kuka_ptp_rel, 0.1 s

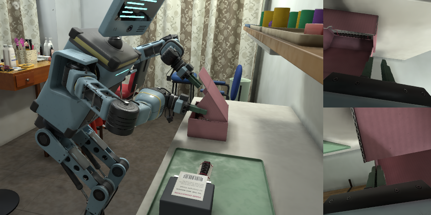R joints 107 39 -90 127 -4 -86 88, 590 -127 120, 98 3 -20, -3 100 -3, 2. L joints 146 44 -103 133 53 -79 88, 534 152 168, 77 -4 -64, 10 99 6, 23. Torso joints 314. Base. Camera 652 -1235 484, -21 93 -31, 97 23 4

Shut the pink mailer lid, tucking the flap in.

R: GRIP(3.2)
L: PTP_REL {A1 1.50, A2 1.02, A3 0.83, A4 -2.39, A5 5.67, A6 0.73, A7 -6.92}
L: GRIP(27.4)
